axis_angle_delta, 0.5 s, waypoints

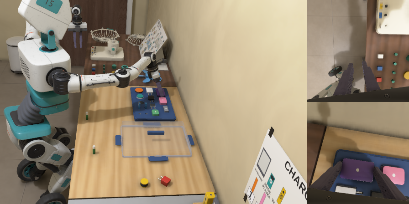R 708 -217 46, 34 -17 -93, -45 -90 0, 91. L 400 400 162, 1 0 -100, 95 -31 0, 26. Base. Camera -403 -1572 1091, 52 66 -55, 82 -56 10

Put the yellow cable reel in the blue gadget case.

right position: 0.0 -0.1 1.6; rotation: -0.04 -0.97 -0.22 0.1; gripper: 10.6
left position: 0.0 0.0 0.0
base: 0.0 0.0 0.0
